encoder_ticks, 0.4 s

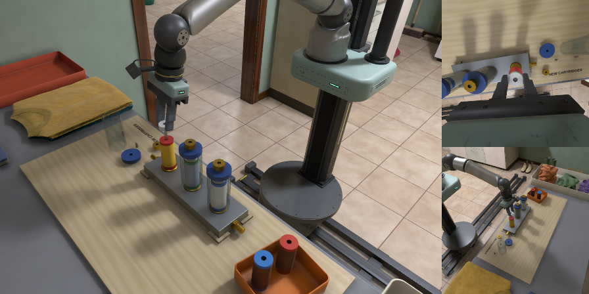R joints 3 59 9 48 -10 64 9, 779 7 190, 18 -1 -98, -8 -100 0, 31. Torso joints 579. Base. Camera 1173 619 688, -54 -56 -63, -73 69 1
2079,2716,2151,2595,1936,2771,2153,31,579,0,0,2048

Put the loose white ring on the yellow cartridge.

2079,2731,2147,2616,1935,2734,2156,22,579,0,0,2048
